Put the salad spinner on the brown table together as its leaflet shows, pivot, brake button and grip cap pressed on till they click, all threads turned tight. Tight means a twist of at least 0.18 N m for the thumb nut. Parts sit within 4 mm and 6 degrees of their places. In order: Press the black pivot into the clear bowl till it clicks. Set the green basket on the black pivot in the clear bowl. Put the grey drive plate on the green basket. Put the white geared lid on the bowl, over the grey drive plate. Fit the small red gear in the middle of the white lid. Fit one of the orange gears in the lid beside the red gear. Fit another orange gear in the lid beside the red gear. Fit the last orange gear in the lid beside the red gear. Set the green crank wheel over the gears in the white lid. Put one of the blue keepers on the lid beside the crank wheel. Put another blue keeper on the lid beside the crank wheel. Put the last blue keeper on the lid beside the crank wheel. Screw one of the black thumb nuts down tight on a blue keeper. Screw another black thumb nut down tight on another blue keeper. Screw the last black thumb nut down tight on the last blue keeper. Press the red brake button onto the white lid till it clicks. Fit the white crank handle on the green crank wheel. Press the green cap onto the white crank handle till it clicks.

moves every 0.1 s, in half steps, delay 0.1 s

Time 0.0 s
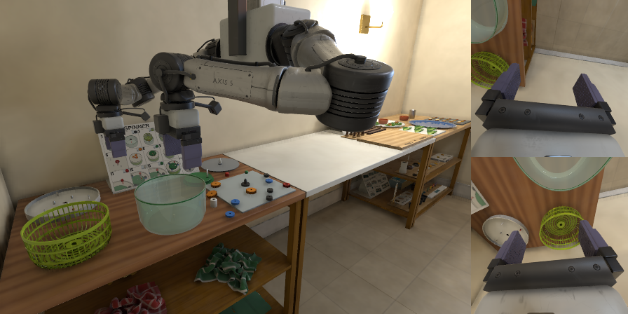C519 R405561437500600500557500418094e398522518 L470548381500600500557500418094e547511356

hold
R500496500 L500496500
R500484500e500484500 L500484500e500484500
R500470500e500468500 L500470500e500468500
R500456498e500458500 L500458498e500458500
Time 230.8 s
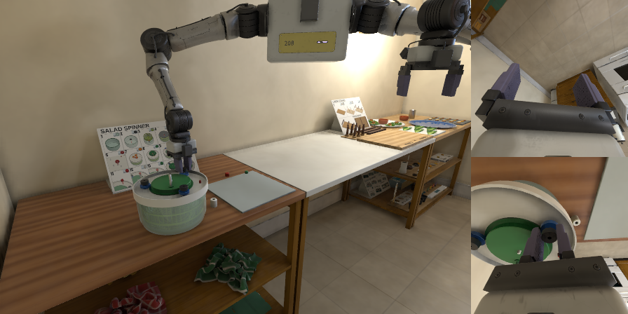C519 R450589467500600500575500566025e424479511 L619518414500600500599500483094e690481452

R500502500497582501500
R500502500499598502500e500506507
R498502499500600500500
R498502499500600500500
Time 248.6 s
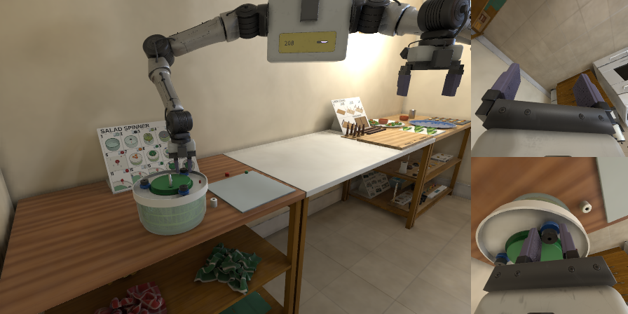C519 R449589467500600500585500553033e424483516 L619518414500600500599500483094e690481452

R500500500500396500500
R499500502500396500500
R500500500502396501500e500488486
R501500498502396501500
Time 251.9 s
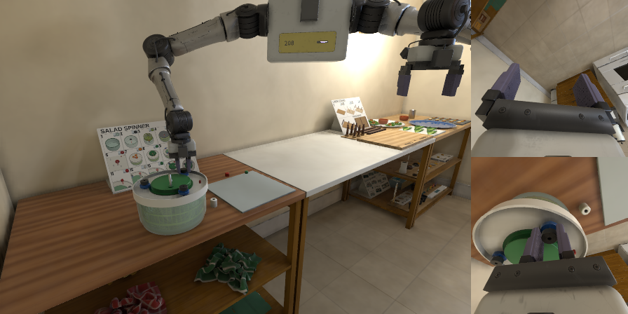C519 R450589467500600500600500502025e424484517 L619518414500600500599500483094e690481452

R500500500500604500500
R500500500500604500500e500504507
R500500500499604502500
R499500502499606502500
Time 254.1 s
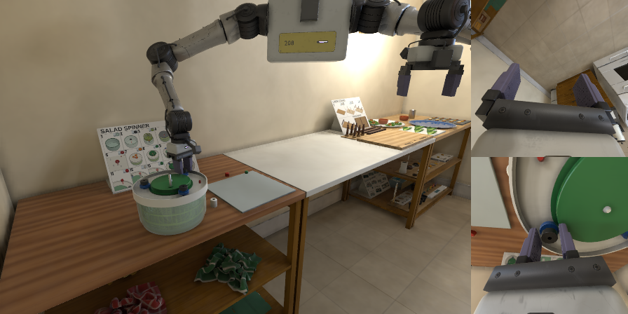C519 R449590467500600500442500419033e425489523 L619518414500600500599500483094e690481452

R500500500500416500500
R501500498500396500500
R499500502500392500500
R500500500500392500500
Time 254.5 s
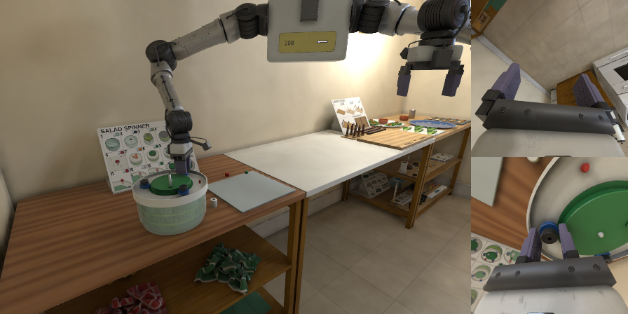C519 R449589467500600500518500402033e424488521 L619518414500600500599500483094e690481452

R500500500500392500500e497488486
R500500500500392500500
R498498499500394500500
R500500500502394501500
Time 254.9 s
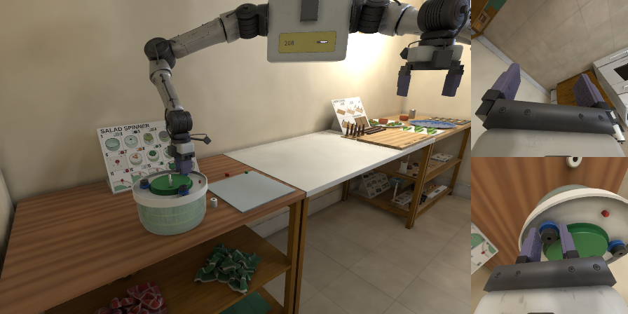C519 R449589467500600500578500437033e424485519 L619518414500600500599500483094e690481452

R500500500500392500500
R500500500500392500500
R500500500500392500500e499490487
R503500499500392500500
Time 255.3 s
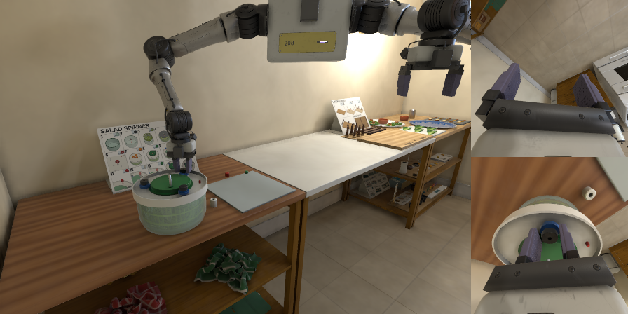C519 R449590467500600500599500513033e424484517 L619518414500600500599500483094e690481452

R501500498500394500500
R499500502502394501500
R500500500502392501500e500490486
R500500500500392500500
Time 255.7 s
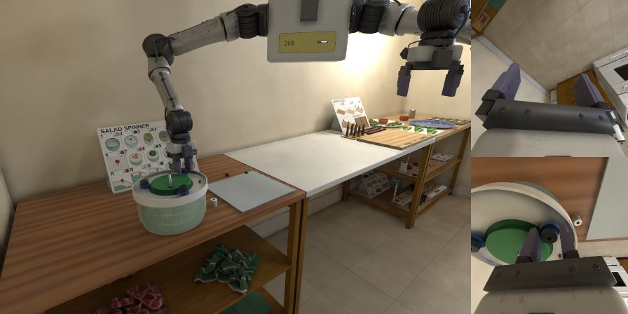C519 R450589467500600500551500586033e424482515 L619518414500600500599500483094e690481452

R500500500500394500500
R500500500500394500500
R501500498500392500500e500488486
R498500499500392500500
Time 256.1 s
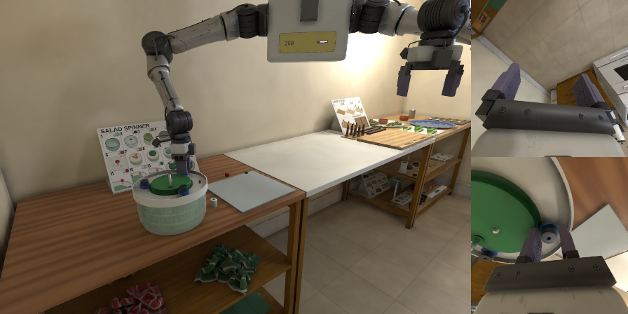C519 R450590467500600500484500599033e424480512 L619518414500600500599500483094e690481452

R500500500500392500500
R501500503500392500500e501488484
R500500500500392500500
R499500497500394500500
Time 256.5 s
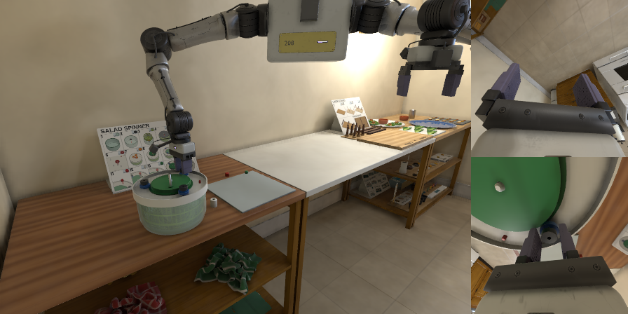C519 R449590467500600500412500547033e424478509 L619518414500600500599500483094e690481452

R500500500502402501500e500500500
R500500500500438500500
R499500502500478500500
hold
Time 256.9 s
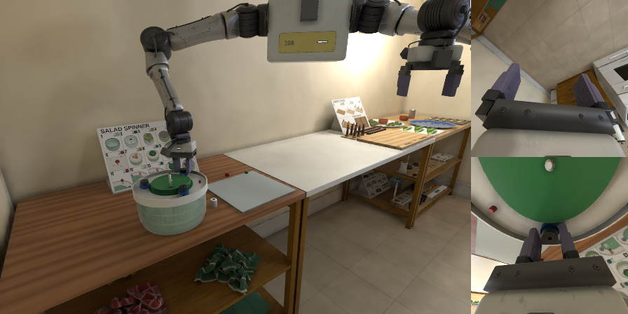C519 R449590467500600500401500512033e424478509 L619518414500600500599500483094e690481452

R500500500500500500467
hold
hold
hold
hold
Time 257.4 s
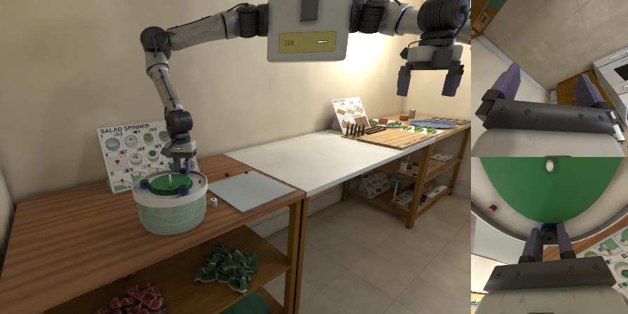C519 R449590467500600500401500512026e424478509 L619518414500600500599500483094e690481452

hold
R500500500500508500500
R500500500500544500500
R500500500500584500500
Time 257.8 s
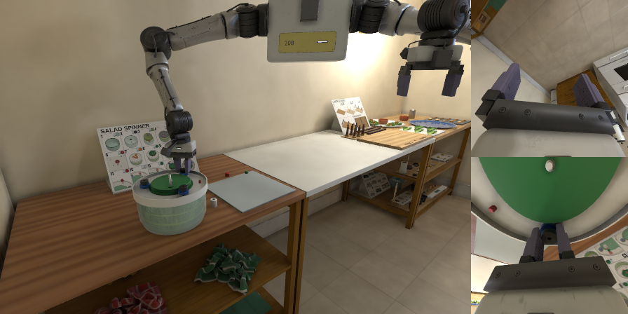C519 R449590467500600500403500525025e424478510 L619518414500600500599500483094e690481452

R500500500500604500500
R502500501500608500500
R502500501500608500500e499506509
R500500500500608500500
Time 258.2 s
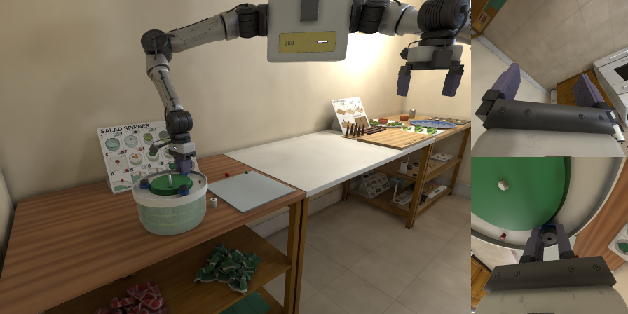C519 R449590467500600500442500581025e424480512 L619518414500600500599500483094e690481452

R500500500500606500500
R500500500500606500500
R500500500500608500500
R500500500500608500500
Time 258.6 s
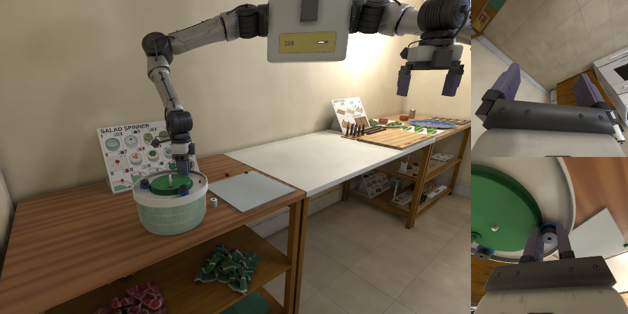C519 R450590467500600500528500596025e424483515 L619518414500600500599500483094e690482452

R500500500500608500500e500504507
R500500500499608502500
R500500500499608502500
R500500500500606500500
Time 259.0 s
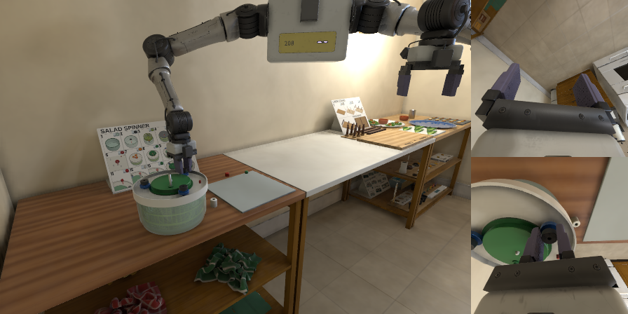C519 R450590467500600500583500555025e424484517 L619518414500600500599500483094e690482452

R500500500500608500500
R500500500499608502500
R500500500499606502500e500504507
R500500500499608502500
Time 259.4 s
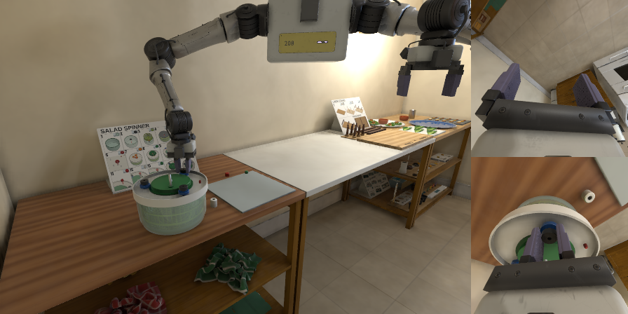C519 R450590467500600500595500469025e424486519 L619518414500600500599500483094e690482452

R498500499499608502500
R498500499500608500500
R498500499500606500500
R500500500500606500500e501504506
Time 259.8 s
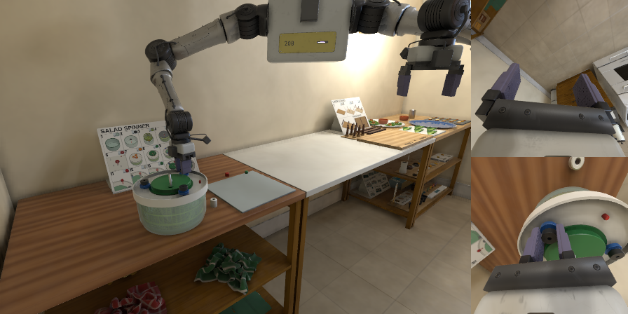C519 R450590467500600500552500414025e424488522 L619518414500600500599500483094e690482452

R500500500500608500500
R500500500500608500500
R500500500499608502500
R499500502499600502500
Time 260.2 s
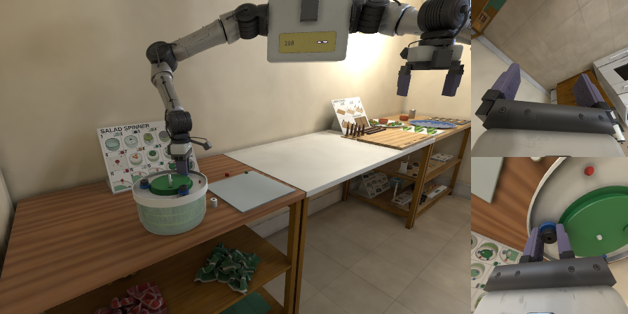C519 R449590467500600500464500407025e425490523 L619518414500600500599500483094e690481452

R500500500500562500500
R500500500500524500500
hold
hold
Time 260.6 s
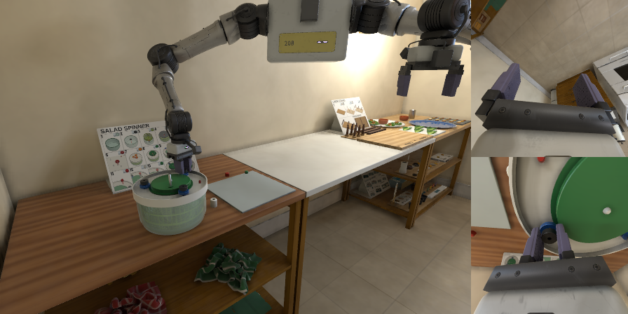C519 R449590467500600500440500420025e425491524 L619518414500600500599500483094e690482452

R500500500500498500510
R500500500500498500508
hold
hold
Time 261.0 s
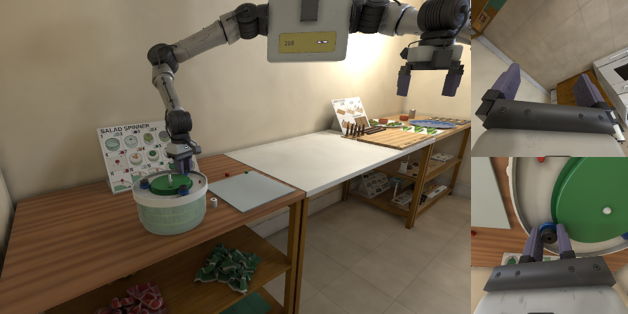C519 R449590467500600500440500420035e425491524 L619518414500600500599500483094e690482452

R500500500500494500500
R500500500500456500500e497490493
R500500500500414500500
R498498499500396500500
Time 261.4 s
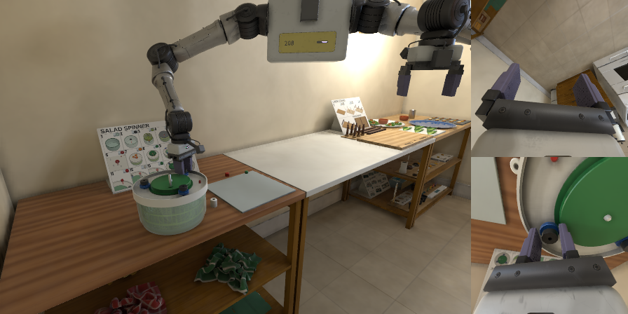C519 R449590467500600500469500405033e425489523 L619518414500600500599500483094e690481452

R499500502500394500500
R502500501500392500500
R500500500500392500500e497488486
R500500500500392500500
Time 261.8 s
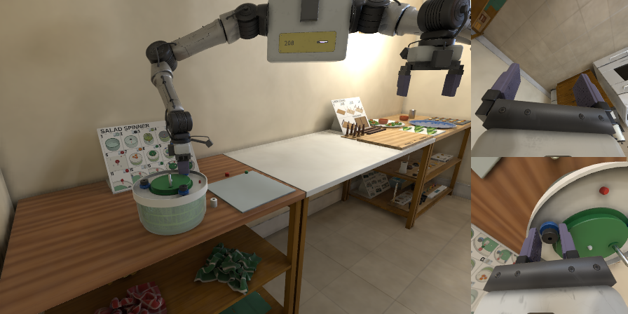C519 R450590467500600500547500412033e424488521 L619518414500600500599500483094e690481452

R498498499500392500500
R502500501502392501500
R500500500502394501500
R500500500500394500500
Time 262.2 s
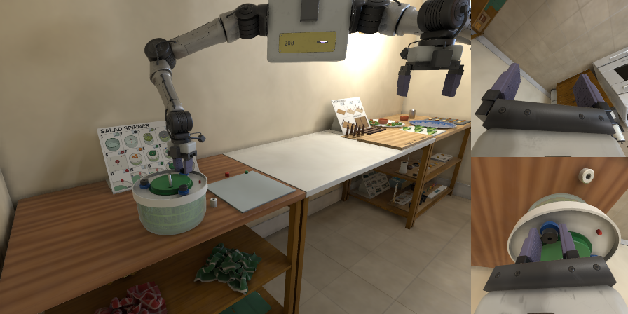C519 R450590467500600500598500482033e424486519 L619518414500600500599500483094e690481452

R500500500500392500500e499490487
R500500500500392500500
R499500497500394500500
R500500500502394501500
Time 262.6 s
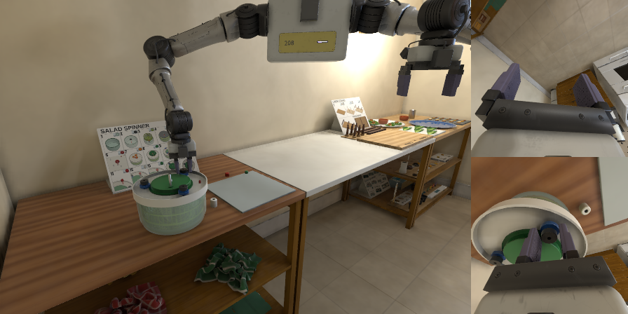C519 R449590467500600500586500550033e424484517 L619518414500600500599500483094e690481452

R500500500502392501500
R500500500500392500500e500488483
R500500500500392500500
R501498498500392500500
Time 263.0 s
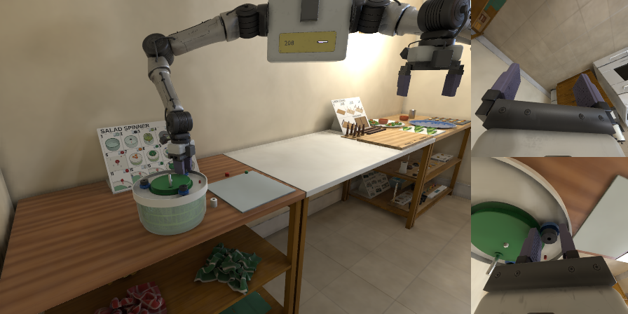C519 R449590467500600500513500599033e424482515 L619518414500600500599500483094e690481452

R502500501500392500500
R500500500500394500500
R500500500502392501500
R500500500502392501500
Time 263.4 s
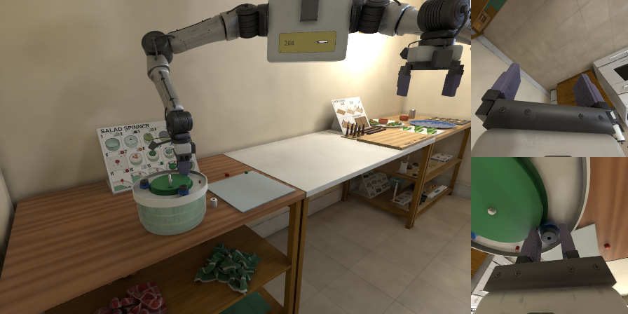C519 R450590467500600500446500584033e424481513 L619518414500600500599500483094e690481452

R500500500500394500500e501488484
R500500500500394500500
R498500499500400500500
R500500500500436500500
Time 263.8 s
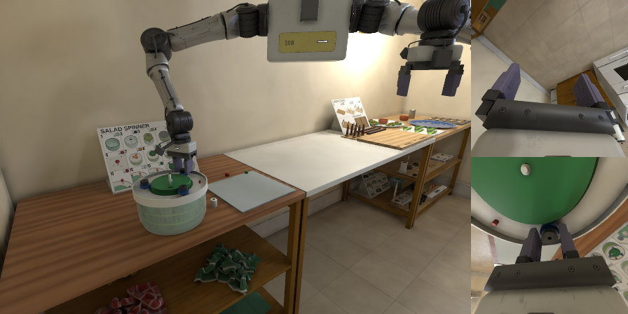C519 R449590467500600500402500522033e424478509 L619518414500600500599500483094e690481452

hold
hold
R500500500500500500467
hold
hold
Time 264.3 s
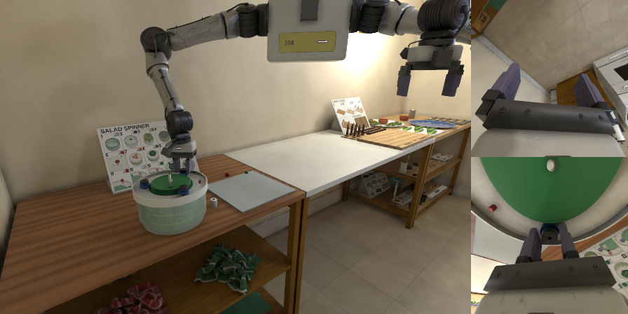C519 R449590467500600500401500511033e424478509 L619518414500600500599500483094e690481452

hold
hold
hold
hold
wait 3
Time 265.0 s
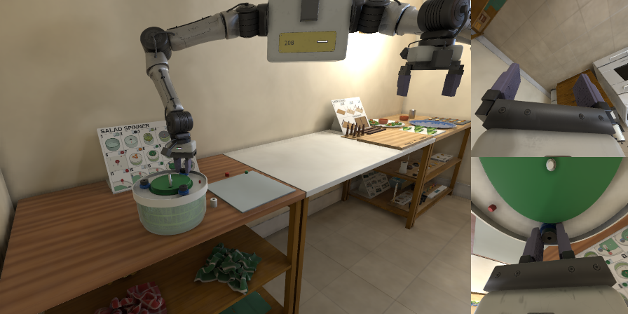C519 R449590467500600500401500512025e424478509 L619518414500600500599500483094e690481452

R500500500500508500500
R500500500500546500500
R500500500500588500500
R500500500500608500500e499508509
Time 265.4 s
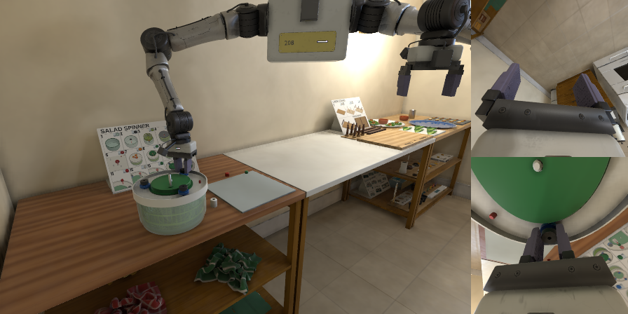C519 R450590467500600500415500553025e424479511 L619518414500600500599500483094e690481452

R500500500500610500500
R500500500500610500500
R500500500498612499500
R500500500498610499500
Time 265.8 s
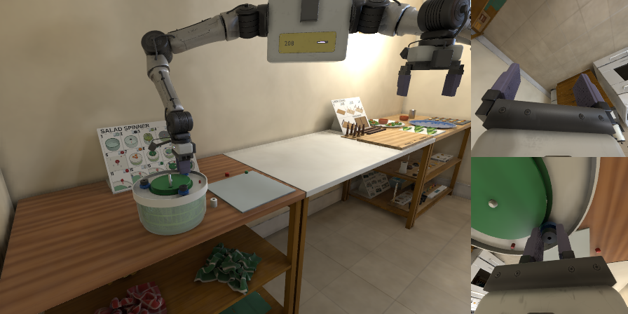C519 R450590467500600500482500598025e424481513 L619518414500600500599500483094e690482452

R500500500498612499500
R500500500498612499500e500504507
R500500500498610499500
R500500500500610500500
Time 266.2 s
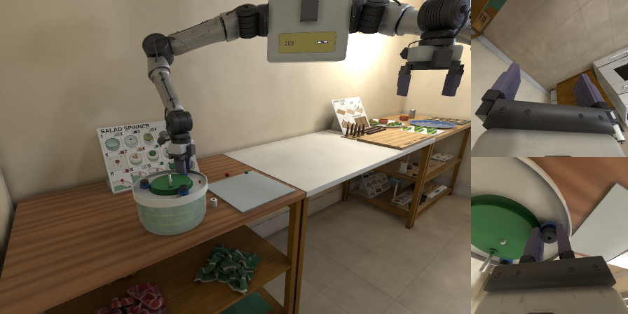C519 R450590467500600500560500580025e424483515 L619518414500600500599500483094e690481452

R500500500500612500500
R500500500500610500500
R499500502499606502500
R499500502499588502500
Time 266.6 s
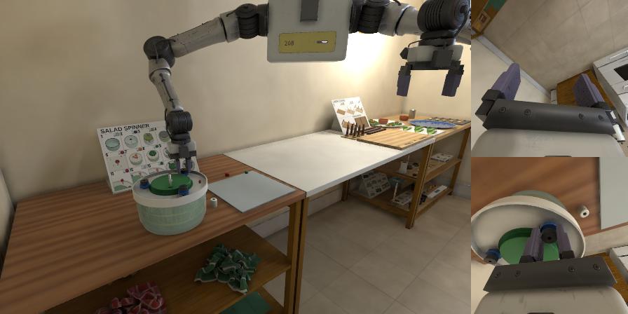C519 R450590467500600500599500513025e424485518 L619518414500600500599500483094e690481452

R499500502500568500500
R499500502500558500500e500500500
R499500502500558500500
R499500502500558500500
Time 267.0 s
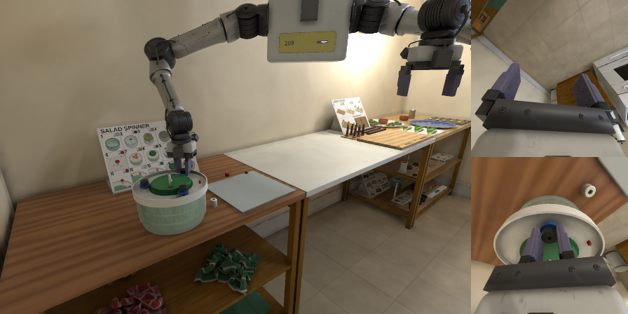C519 R450590467500600500597500475026e424486519 L619518414500600500599500483094e691481452

R498500503500554500500
R496500502500536500500
hold
R494500501
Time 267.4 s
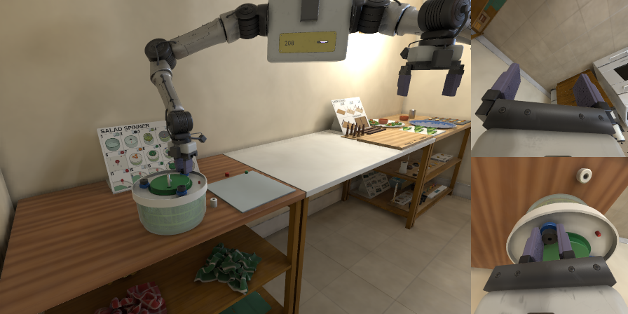C519 R450590467501600500587499451026e424486520 L619518414500600500599500483094e691481452

hold
R494500501502500501510
R494500501502500501508
hold
R497500501
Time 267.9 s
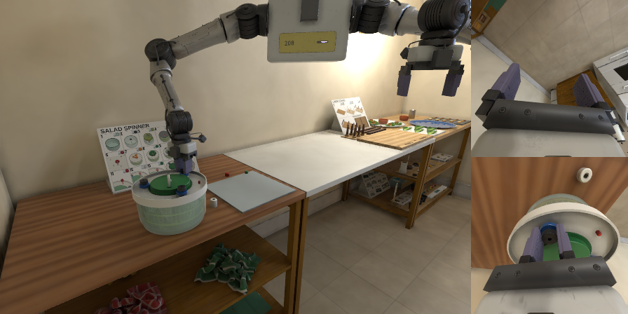C519 R450590467500600500587500451032e424486520 L619518414500600500599500483094e690481452

hold
hold
hold
hold
hold
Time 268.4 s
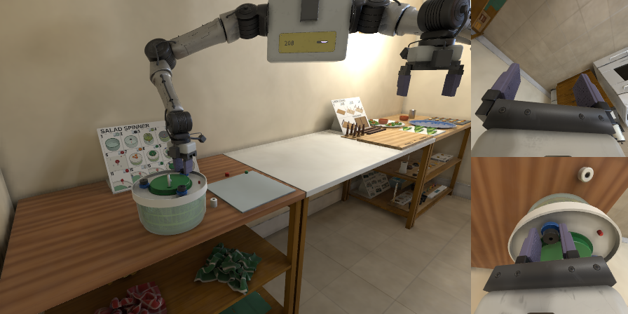C519 R449590467500600500587500451034e424487520 L619518414500600500599500483094e690481452

R502476501
R504456508500500500503
R514464536499502502500
R532490567
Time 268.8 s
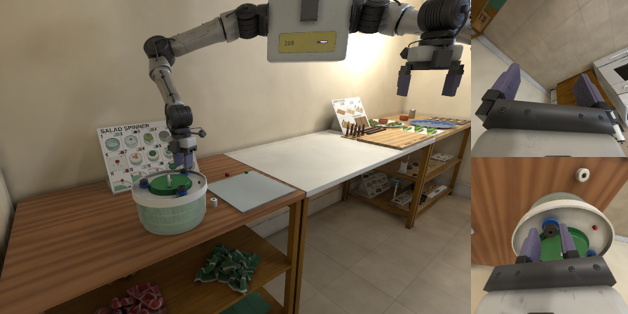C519 R451583470499600500587500451034e422482524 L618518414500600500599500483094e690481452

R544518585
R544536588501502498500
R542542587
R544542588500502500500e505518518
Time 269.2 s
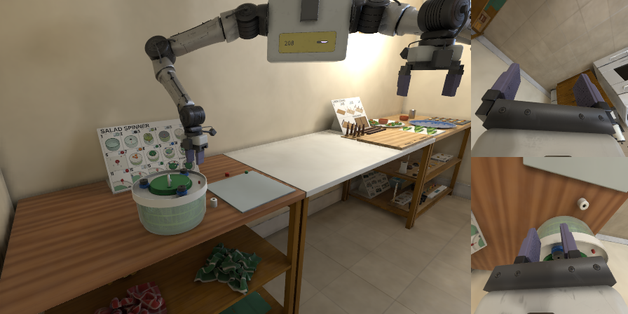C519 R460589489500600500586500450037e422484530 L619518414500600500599500483094e690481452

R544544588500502500500e507522514
R544544588
R544544588500502500500
R544542588
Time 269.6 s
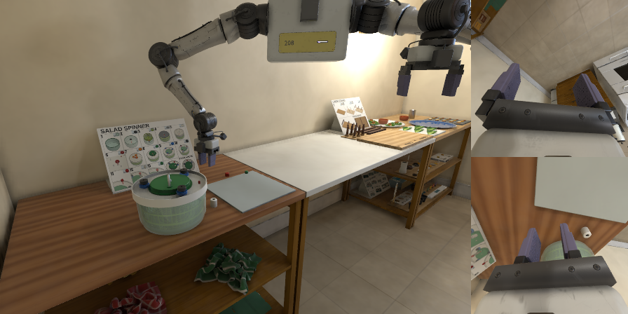C519 R471600511499600500586500448037e424490534 L619518414500600500599500483094e690481452

R544542588500502500500
R541544589500502500500
R542544587500502500500e521542522
R542540584
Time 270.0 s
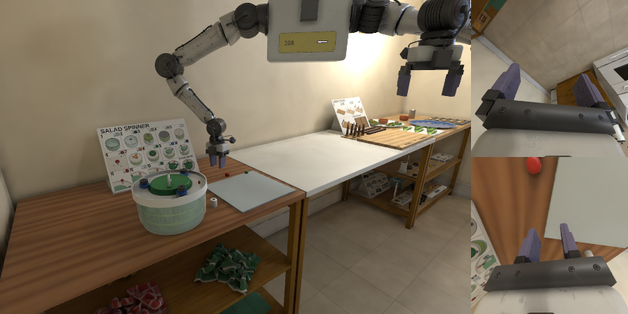C519 R479608527500600500585500447037e429499539 L619518414500600500599500483094e690481452

R537536574500502500500
R530530562
R521520543
R514512526
